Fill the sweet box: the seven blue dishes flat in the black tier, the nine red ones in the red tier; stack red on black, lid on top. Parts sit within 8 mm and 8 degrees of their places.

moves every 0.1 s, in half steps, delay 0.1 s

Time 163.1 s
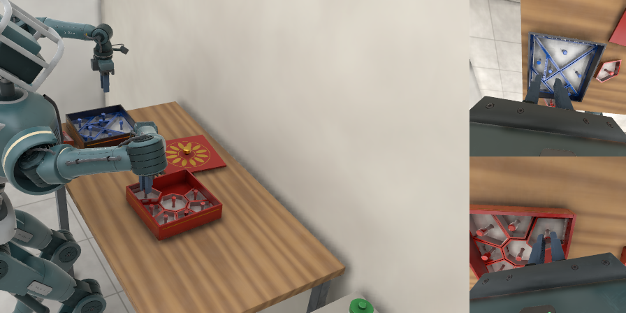C533 R451762590500600501423500564013e462680520 L398734706500600500544500410026e322681710

R502512494
R500508496
hold
R500502500
hold
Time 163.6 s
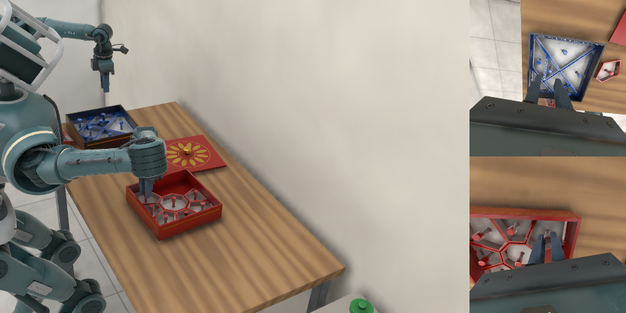C533 R451765589500600501423500564013e462682520 L398734706500600500544500410026e322681710

hold
R500500500501500498513
hold
R500500500500500500500
hold
hold
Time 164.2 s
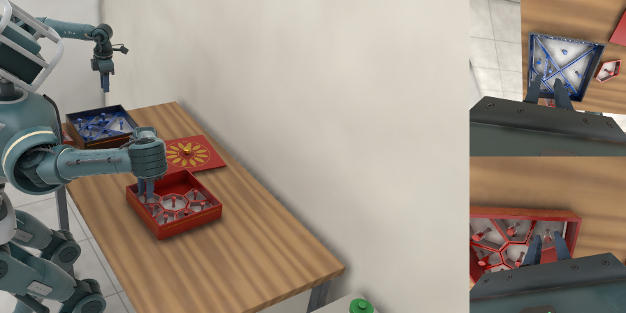C533 R451765589501600501423500564026e462682520 L398734706500600500544500410026e322681710

hold
R500484500
R500468500
R499460502
R496460510e493476503
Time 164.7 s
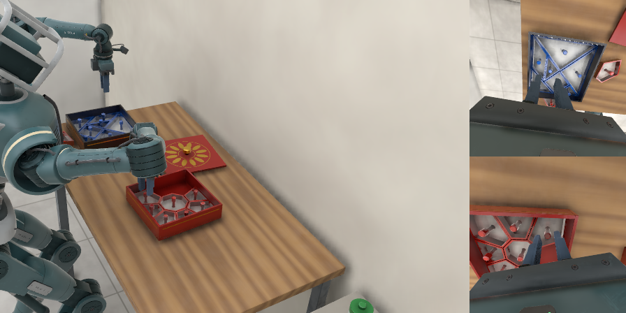C533 R451761589501600501423500564026e462681519 L398734706500600500544500410026e322681710

R488474535e500474533
R478492562e508480574
R467500593499504502500e508484607
R460498616
R455500628500504500500
